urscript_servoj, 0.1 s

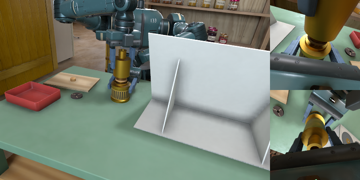R joints 106 27 -89 80 -78 100 -148, 515 -129 144, 0 0 -100, -37 93 0, 62. L joints 97 -1 -118 101 9 -72 -65, 523 -132 52, 90 -36 -25, -37 -93 0, 74. Torso joints 261. Base. Camera 1154 -183 364, -88 15 -45, 13 99 9
servoj([1.8454, 0.4783, -1.5561, 1.3917, -1.3567, 1.7504, -2.5815]) # right
rq_move(111) # right
servoj([1.6959, -0.0114, -2.0519, 1.7629, 0.1602, -1.2635, -1.1262]) # left
rq_move(83) # left
set_torso([0.261])
set_base([0.000, 0.000, 0.0000])

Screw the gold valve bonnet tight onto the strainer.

servoj([1.8202, 0.4874, -1.5645, 1.4138, -1.3744, 1.7248, -2.5737]) # right
rq_move(131) # right
servoj([1.6961, -0.0102, -2.0501, 1.7651, 0.1596, -1.2650, -1.1245]) # left
rq_move(109) # left
